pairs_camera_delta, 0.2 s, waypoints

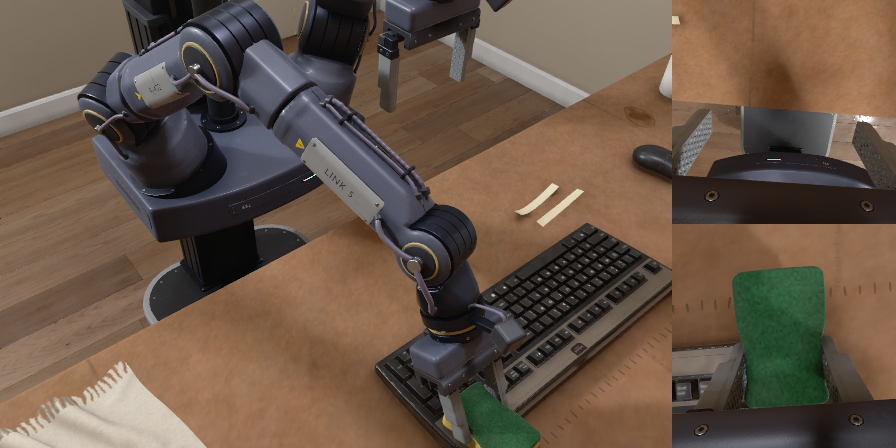R 168 223 718, 28 90 32, -80 41 -45, 52. L 111 -175 776, 0 73 68, -79 41 -45, 110. Camera 1451, 0 -73 -68

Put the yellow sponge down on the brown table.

R: position x=-4 y=+2 z=-3 grip=-2 | L: position x=+0 y=+0 z=+0 rotation rx=+0.0 ry=+0.0 rz=+0.0
